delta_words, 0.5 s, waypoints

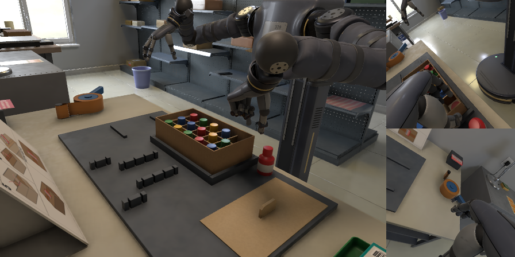R -126 195 1141, 0 100 0, -91 0 -41, 96, tips 15 -12 123, 21 106 124, 4 106 125, -13 107 122, -28 104 102. L 156 257 607, 19 98 8, 40 0 -92, 21, tips 15 -22 124, 15 -72 125, 7 -43 72, -10 -41 62, -22 -40 55. Base. Camera 386, 1 41 91, 100 -3 0

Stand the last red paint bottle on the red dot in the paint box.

R right 0 L right 31 down 30 near 30 tipaway 3 tipright 6 open 1t500500500i500500500m500499502r500500504l500500504 B500500500
